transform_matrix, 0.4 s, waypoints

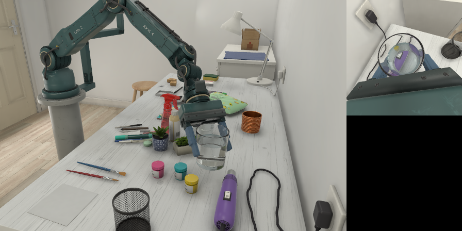R 632 -259 917, 42 -60 -68, -82 -57 0, 75. Camera 701 -831 1246, -26 88 -39, 96 28 0
matrix: 0.387 -0.822 0.418 0.632 -0.560 -0.569 -0.602 -0.259 0.733 -0.001 -0.680 0.917; gripper: 0.075

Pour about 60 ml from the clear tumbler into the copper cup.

matrix: 0.464 -0.732 0.499 0.662 -0.499 -0.681 -0.535 -0.164 0.731 -0.001 -0.682 0.944; gripper: 0.065
